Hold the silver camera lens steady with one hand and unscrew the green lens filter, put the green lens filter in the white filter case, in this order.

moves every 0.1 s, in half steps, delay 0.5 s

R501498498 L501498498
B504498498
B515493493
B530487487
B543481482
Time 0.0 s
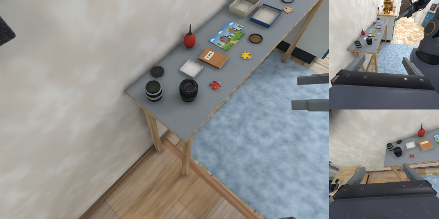C560 R573604320418548530550537578110e593521255 L481606241555535576580506440110e483527155

B551478478
B550478478
B545480480
B536483484
B522490490
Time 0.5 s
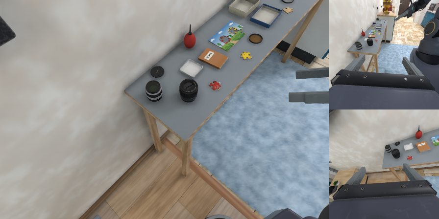C560 R572604329419548533553537577110e590521265 L478605253557535574578506437110e476527168

L503498493
hold
hold
hold
hold
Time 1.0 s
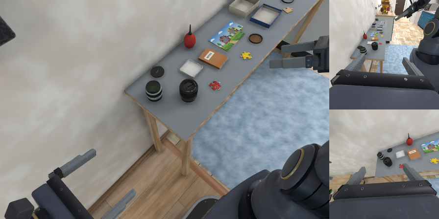C560 R570605350421548538557537573110e584521283 L471606280562536570574505432110e465527193

R500500500
hold
hold
R480508500506490492480 L503510519500496500500
R457516503514480484500 L505522542501492498500
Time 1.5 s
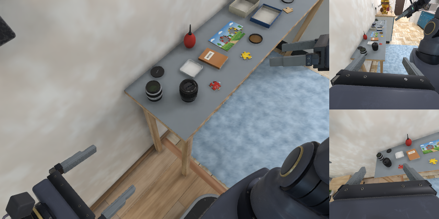C560 R570604350421548538558537573110e584521283 L471606279562535570574506432110e464527194

R436526506520472476500 L509534563502488496500
R424532508522466470500 L508538574502484496500
R414536510524460465500 L510544586503482497500
R407538511528456462500 L512550595503480497500
R402542513531454459500 L514554601503480497500
R402542513531454459500 L511554602502478496500
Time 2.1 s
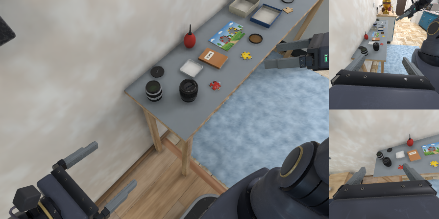C560 R562608351422553533551525582096e584521282 L472610287559534573577505436110e460529200

R402542513531452459500 L512554604502478496500
R405540512529454460500 L511554602503478497500
R410538515528456462500 L512552595503480497500
R412534515529458465500 L509552592503480497500e507554591
R414534516529458465500 L509554587502480496500
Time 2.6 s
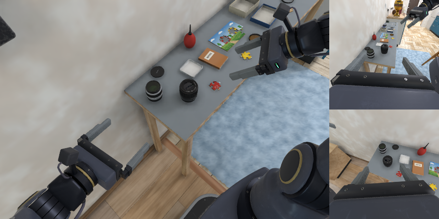C560 R540617353431569520522493597090e589522287 L474621309548531582585504448110e450540220

R414534516529458465500 L509558583503480497500
R412536515530458463500 L508566576503482499500
R416534515529460465500 L507570562503484499500
R426528513525464468500 L506568544501488498500
R442522511520470474500 L504560526
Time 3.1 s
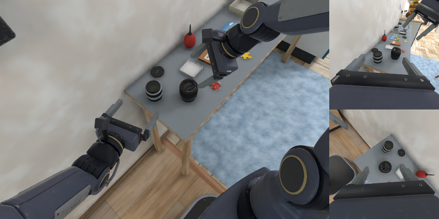C560 R516628357450585516476469592090e588529307 L477635335534528590593502464110e449554243

R455516508515476481500 L502548514
R466512507513482486500 L503536508
R479506504509490491500 L502522505
hold
hold
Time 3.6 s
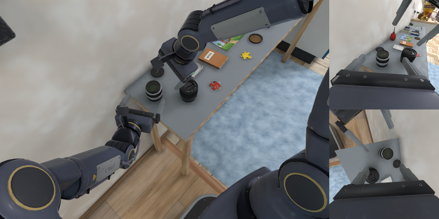C560 R495637362470593523436463567090e566535321 L479653352523526594597500476110e452571259

hold
hold
hold
hold
R502496496 L500496496
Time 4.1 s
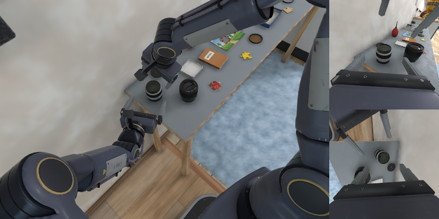C560 R488639363476593527426465557090e560537322 L479660354523526594597500476110e453576262

hold
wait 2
R498506499496506498481 L503504508
R495512502493514497500 L506508516
R493520506489522495500 L506510520
R493522506485526493500 L507510523
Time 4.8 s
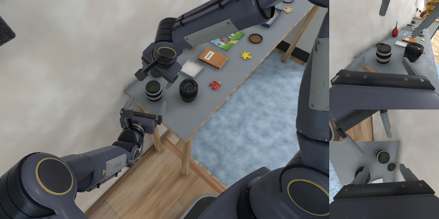C560 R489639363476593527426465557090e560537322 L479659353523526594597500476110e453576262

R493524506484530493500 L508512526
R492524507484530493500 L509514528502498501500
R490526508485530495500 L507516529
R490526507483532494500 L508516530
R493524506484532493500 L507512529
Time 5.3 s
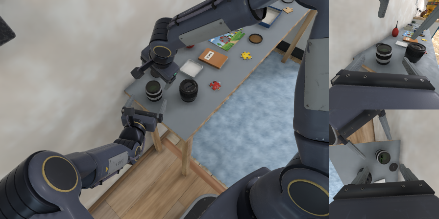C560 R488642364482595524432470567083e555540325 L480661357523526594597500476110e454579264

R493522506484532493500 L508510526
R492518503485530493500 L507508523
R495518502485526493500 L506506520500500500476
R494524504489518495500 L505504518
R493532506495512498500 L504504515
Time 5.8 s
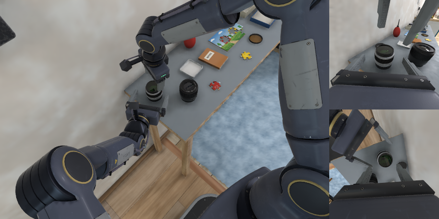C560 R485650367494599511455488589071e546548330 L482666366522526594597500477110e457586268

R494532504498506499500 L503502512
R498526499 L503502508
R501514498 L503498503
R501504498
hold
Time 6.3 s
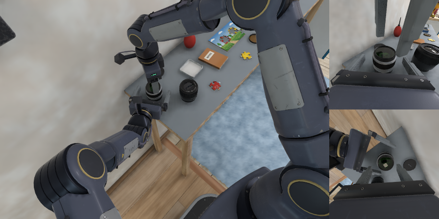C560 R483656368500600500474500596071e540555334 L484668372522526594597501477103e460590271

L499498497500500500460
L501498498500500500460
L501498498500500500460
hold
L499498497501500498460
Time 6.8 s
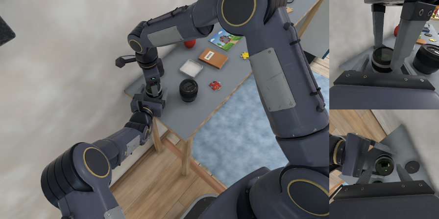C560 R483660369500600500474500597071e539558335 L484668374522526594597500477086e461591271

L499498497501500498460
L499498497500500500490
L499498497500500500490
L499498497500500500490
hold
hold
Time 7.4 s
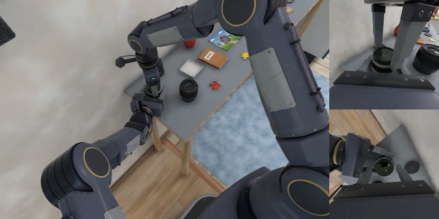C560 R483660369500600500474500597071e539558335 L484668374522526594597500477063e460591271

hold
hold
R500498496500500500476
hold
hold
R501498498
L501498498
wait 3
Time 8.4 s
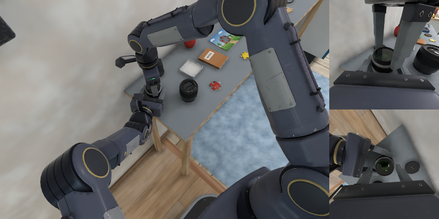C560 R483660369500600500474500597055e539558335 L484668374522526594597500477063e460591271

R500498496500476500500
R500498496500450500500
R502498496500420500500
R502498496500400500500 L501498498500500500500
R502498496500390500500e519520522
R499498497500392500500
R499498497500390500500
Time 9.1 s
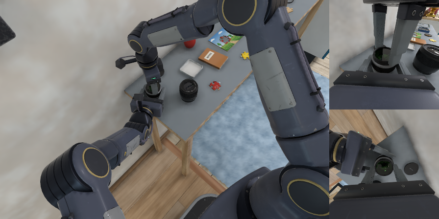C560 R483660369500600500460500591053e539558335 L484668374522526594597500477063e461591271

R499498497500390500500
R499498497500392500500e516522518
R499498497500390500500
R501498498500392500500
R500498496500394500500
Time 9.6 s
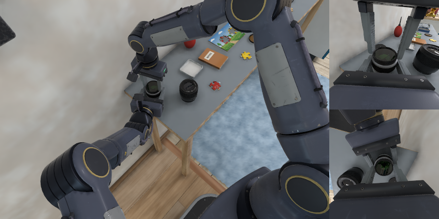C560 R483660369500600500402500521053e544561340 L484669374522526594597500477063e461591271

R500498496500392500500e515522515
R500498496500392500500
R501498498500392500500
R499498497500390500500
R499498497500390500500e512524512
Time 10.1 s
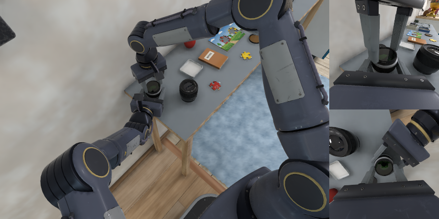C560 R483660369500600500434500425053e548566343 L484669374522526594597500477063e461591271

R500498496500392500500
R502500496500392500500
R500500496500394500500
R500500496500392500500e508522510
R500500496500394500500
